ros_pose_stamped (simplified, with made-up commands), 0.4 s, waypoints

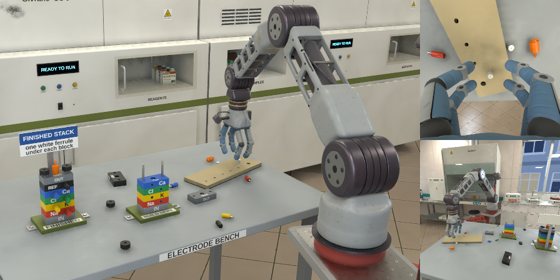R 359 -660 58, 0 0 -100, 33 -94 0, 48, tips 18 -32 146, 18 32 147, -18 32 147, -18 -32 147. Base. Camera 900 1036 699, -24 -91 -32, -97 25 3
pose: {position: {x: 0.3587, y: -0.6599, z: 0.0577}, orientation: {x: 0.986, y: 0.167, z: 0.001, w: 0.002}}
gripper: {position: 0.0480}
thumb: {thumb_x: 0.0183, thumb_y: -0.0318, thumb_z: 0.1464}
index: {index_x: 0.0184, index_y: 0.0322, index_z: 0.1469}
middle: {middle_x: -0.0184, middle_y: 0.0318, middle_z: 0.1466}
ring: {ring_x: -0.0184, ring_y: -0.0320, ring_z: 0.1466}
base: {forward: 0.0000, left: 0.0000, turn_left: 0.000}

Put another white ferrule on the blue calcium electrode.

pose: {position: {x: 0.3604, y: -0.6601, z: 0.0436}, orientation: {x: 0.987, y: 0.163, z: -0.004, w: 0.004}}
gripper: {position: 0.0313}
thumb: {thumb_x: 0.0183, thumb_y: -0.0235, thumb_z: 0.1464}
index: {index_x: 0.0184, index_y: 0.0225, index_z: 0.1469}
middle: {middle_x: -0.0184, middle_y: 0.0234, middle_z: 0.1467}
ring: {ring_x: -0.0184, ring_y: -0.0240, ring_z: 0.1466}
base: {forward: 0.0001, left: 0.0000, turn_left: 0.000}
